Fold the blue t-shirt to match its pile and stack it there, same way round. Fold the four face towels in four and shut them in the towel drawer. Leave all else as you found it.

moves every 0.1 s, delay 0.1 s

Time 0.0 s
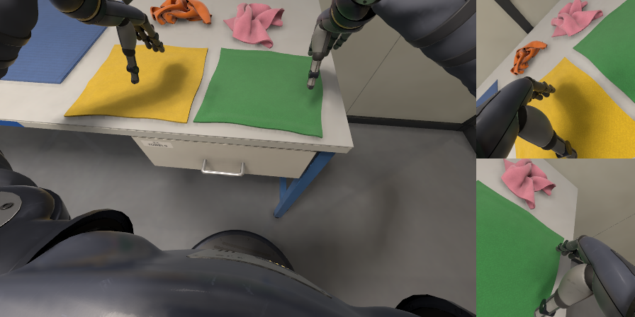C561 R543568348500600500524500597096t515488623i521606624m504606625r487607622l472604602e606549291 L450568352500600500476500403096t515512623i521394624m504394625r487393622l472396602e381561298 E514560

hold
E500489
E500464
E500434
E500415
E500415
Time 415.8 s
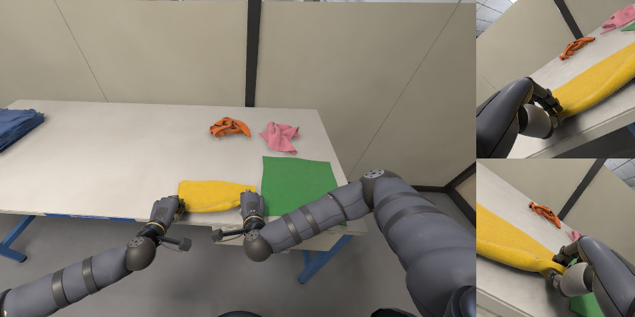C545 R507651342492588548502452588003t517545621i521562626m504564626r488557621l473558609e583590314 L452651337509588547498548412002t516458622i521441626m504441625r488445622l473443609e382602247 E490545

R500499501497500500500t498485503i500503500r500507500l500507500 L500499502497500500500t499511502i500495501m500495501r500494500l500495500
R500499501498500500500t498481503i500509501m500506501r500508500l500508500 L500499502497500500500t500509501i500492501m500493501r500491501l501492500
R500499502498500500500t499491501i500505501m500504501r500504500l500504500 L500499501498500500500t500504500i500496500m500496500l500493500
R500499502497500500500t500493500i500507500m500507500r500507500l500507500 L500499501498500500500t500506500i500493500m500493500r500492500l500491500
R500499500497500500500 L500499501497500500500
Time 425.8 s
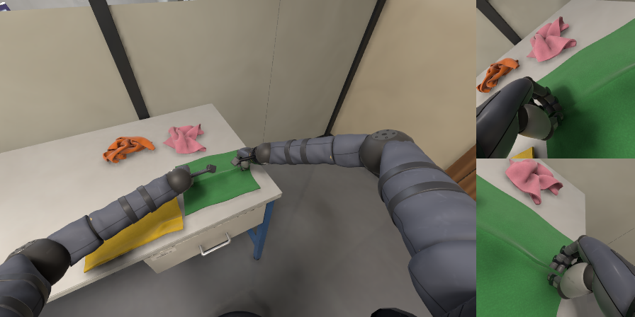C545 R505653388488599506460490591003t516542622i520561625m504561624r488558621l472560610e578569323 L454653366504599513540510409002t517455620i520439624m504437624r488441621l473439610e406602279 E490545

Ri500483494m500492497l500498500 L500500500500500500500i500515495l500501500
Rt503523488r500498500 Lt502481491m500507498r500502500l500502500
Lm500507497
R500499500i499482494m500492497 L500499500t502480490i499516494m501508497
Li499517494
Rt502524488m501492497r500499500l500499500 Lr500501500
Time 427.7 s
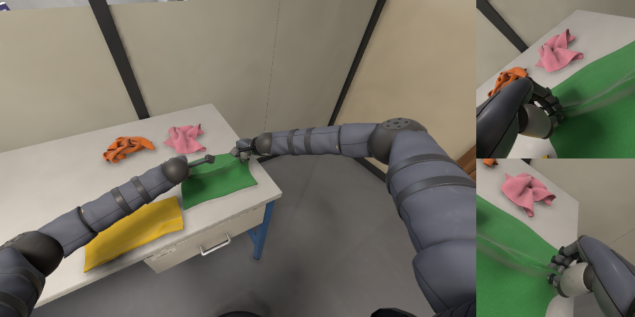C545 R504641390487599508461487591003t517542623i522560626m504560625r488554622l472555610e580562323 L453641368503599515540513409001t517455621i521439625m503440625r487444622l472442610e404597281 E490545

R497478505 L498478506501500500500m501508497
R497478506501500501500 L498478507502500500500i499519493r500501500
R497479506501500501500e499486501 L497479506l500501500
R496479507 L497479507501500501500
R495479507501500500500 L496479508t502477488
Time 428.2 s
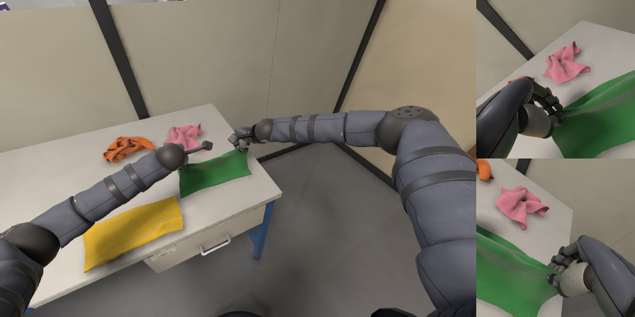C545 R503629393486598511460485591003t517542623i522560626m504560625r488554622l472555610e580555324 L452629371502598518540515410001t517455621i521438626m504440625r487445622l472443610e403593284 E490545

R497482507 L497483507501500500500e499489505
R498485507501500501500m501490496 L498486506
R498490505501500501500 L498489504
R499493503 L499492503501500501500
Rt502527487r500499500
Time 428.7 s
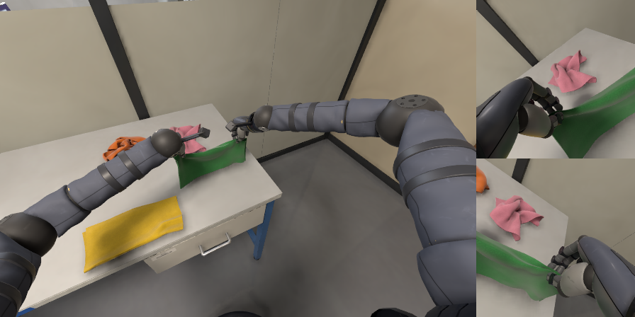C545 R501621397485598512460483590003t517542623i522560626m504559625r488554622l472555610e579551324 L451621375502598519540517410000t517455621i521438626m504440625r487445622l472443610e403589286 E490545

R499498500 L499499500500500500500
hold
Rt502527486i498480492 L500500500
Rl501499500
Ri497480492
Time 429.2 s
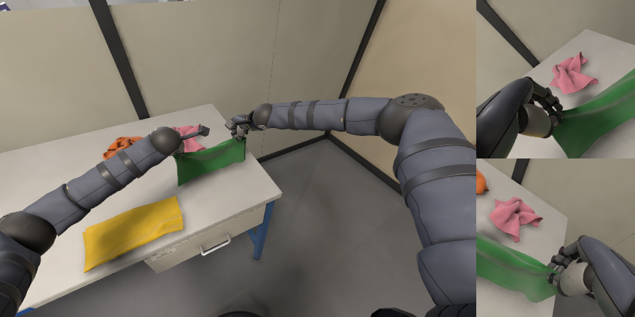C545 R500620397485598512460483590003t517542623i523560626m504560626r488553622l472555610e579550324 L451620376501598520540518410000t517455621i521438626m504440625r487445622l472443610e403588286 E490545

R501501499501500500500 L501501499
R502503497 L501503497501500500500
R503506494502500501500 L502506494502500501500
R504509492503500501500 L503509492503500502500
R505512490503500502500 L505511490504500502500
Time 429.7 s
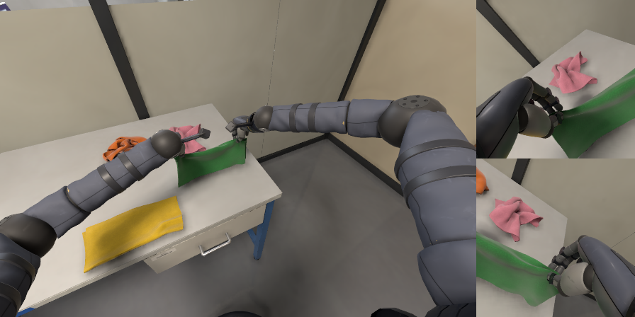C545 R501621396485598514461481590003t516542623i521561626m504560626r488553622l473554610e580552324 L451621374501598521540519410000t517455621i521438626m504440625r487445622l472443610e403590286 E490545

R505514488504500502500 L505513487504500501500
R506515486504500502500 L506515485503500501500
R507514484503500502500e514514494 L506514485503500502500
R507514484503500501500 L507513485503500502500
R507514484503500501500 L507514484503500501500
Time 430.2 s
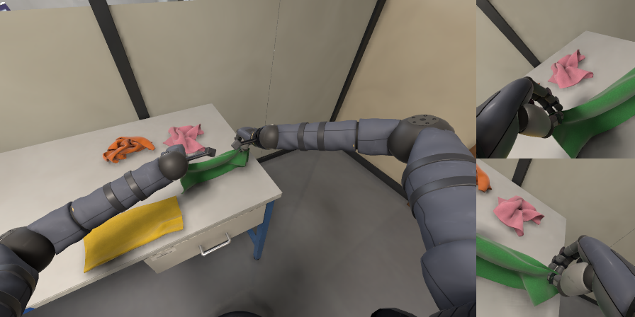C545 R504628389481596521461474588003t516543623i521561626m504560626r488553622l473554610e588560321 L454628368497596528539527412000t517454621i521438626m504440625r487445622l472443610e401595281 E490545

R507513484503500501500 L507513484503500501500e499507493
R506512484503500501500 L507513484503500501500
R507512484503500502500 L507512484503500501500
R507513483503500502500 L507512483503500502500
R507512483503500501500 L507512484503500502500
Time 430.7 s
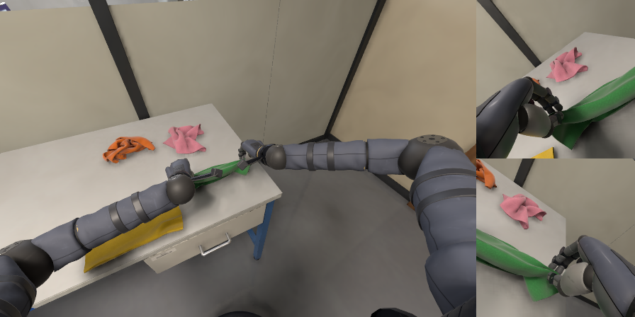C545 R508635381479594526462467587002t516543623i521561626m504560626r488553622l473554610e596569316 L458636359496594533538532413000t517454621i521438626m504440625r487445622l472443610e401600277 E490545

R508512483503500501500 L508512483503500501500
R507511483503500502500 L508512483502500501500
R507512483503500501500e510511490 L508511483503500501500e502507495
R507511483503500501500 L507511483503500502500
R508511483503500502500 L507510483503500502500r500501500
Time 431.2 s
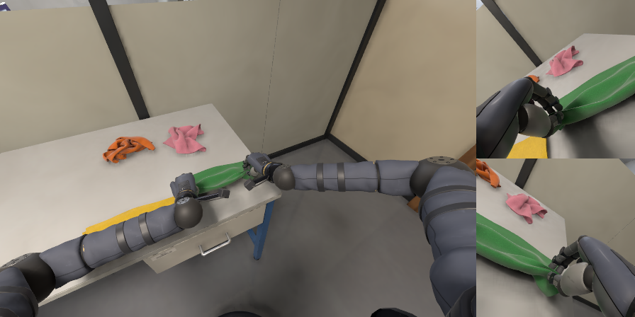C545 R512642372477592532463461585002t516543623i521561626m504560626r488553622l473554610e602576310 L462642350493592539537538415000t517454621i521438626m504440625r487445622l472443610e402606273 E490545

R508510483503500502500 L508510482503500501500
R508510482503500501500 L508510482503500501500m501509496
R508510482504500501500 L508510482504500501500
R508510482504500502500 L508509482504500502500
R507509483503499502500m500489495e508507489 L507508483503500502500e505507496
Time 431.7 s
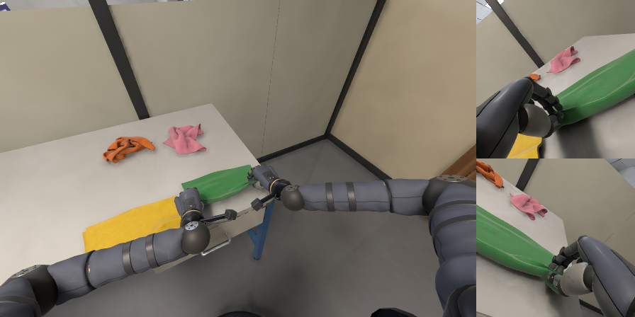C545 R516647363475589538464455582002t516543622i521561626m504560626r488553622l473554610e608583303 L466647341491589545536545418000t517454621i521438626m504440625r487446622l472443610e404611268 E490545

R506507486503500501500 L506507486503500501500e504505497
R505505489502500501500 L504506489502500501500e504505496
R504504491502500501500 L503505492501499501500e503504497
R502502495 L502502495
L501501498
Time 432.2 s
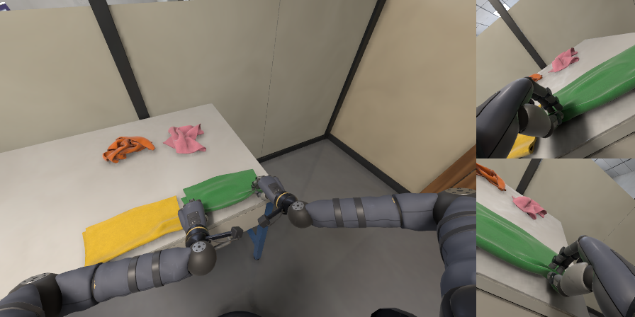C545 R519651355472586542465450579002t516543622i521562626m504560626r488553622l473554610e611586297 L469651334488587549535550421000t517454621i521438626m505440625r487445622l472443610e406614266 E490545

R500500500
hold
hold
R499497502499500499500 L499496501
R498493504498500499500 L498492504499500499500
R497489506497500499500 L497489507497500498500
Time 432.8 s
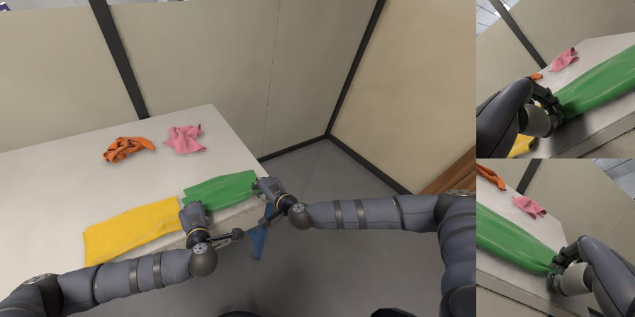C545 R519650355473587542465451580002t516543622i521562626m504560626r488553622l473554610e611586298 L469650334488587549535550421000t517454621i521438626m505440625r487445622l472443610e406614266 E490545

R496485509496500498500 L496486509496500498500
R494482512495500498500 L495482512495500498500
R493480514494500498500 L493480515494500498500
R493479516494500497500 L493479516494500498500e494485512
R492479518495500497500 L493479517494500497500
